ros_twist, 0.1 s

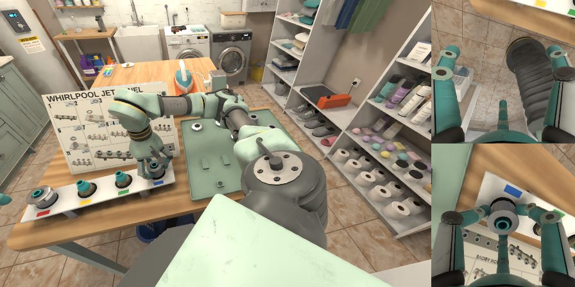R 420 -264 94, 0 0 -100, 71 71 0, 46, tips 0 -32 146, 28 15 146, -26 15 146. L 483 88 261, 0 0 -100, 0 -100 0, 142, tips 0 82 147, 71 -41 147, -71 -41 147. Base. Head -59 45. Camera 67 -71 558, 36 -61 -71, -86 -51 0

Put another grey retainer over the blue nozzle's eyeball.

right_twist: {linear: {x: 0.009, y: 0.001, z: 0.006}, angular: {x: 0.01, y: 0.00, z: -0.09}}
right_gripper: {position: 0.051}
right_thumb: {thumb_x: 0.000, thumb_y: -0.015, thumb_z: 0.000}
right_index: {index_x: 0.006, index_y: 0.014, index_z: 0.001}
right_middle: {middle_x: -0.015, middle_y: 0.016, middle_z: 0.001}
left_twist: {linear: {x: 0.003, y: 0.001, z: -0.002}, angular: {x: 0.00, y: 0.00, z: 0.00}}
left_gripper: {position: 0.142}
left_thumb: {thumb_x: 0.000, thumb_y: 0.000, thumb_z: 0.000}
left_index: {index_x: 0.000, index_y: 0.000, index_z: 0.000}
left_middle: {middle_x: 0.000, middle_y: 0.000, middle_z: 0.000}
cmd_vel: {linear: {x: 0.000, y: 0.000}, angular: {z: 0.00}}
head: {pan: 0.00, tilt: 0.00}
